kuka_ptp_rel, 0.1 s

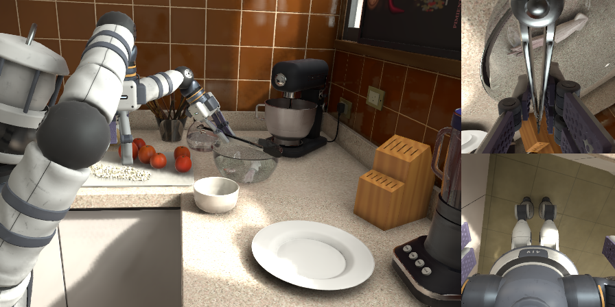R joints 170 10 88 73 -35 -111 74, 281 -15 247, 0 0 -100, 0 -100 0, 120. L joints 148 9 -43 32 59 -76 -91, 645 352 145, 56 -24 -79, 75 56 36, 12. Torso joints 383. Camera 199 -767 514, 36 87 -33, 93 -37 5

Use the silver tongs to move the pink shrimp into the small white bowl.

R: PTP_REL {A1 0.01, A2 0.04, A3 0.01, A4 0.05, A5 0.01, A6 0.01, A7 0.01}
L: PTP_REL {A1 1.20, A2 -0.87, A3 -0.88, A4 0.96, A5 -1.36, A6 0.78, A7 -2.45}
L: GRIP(7.8)
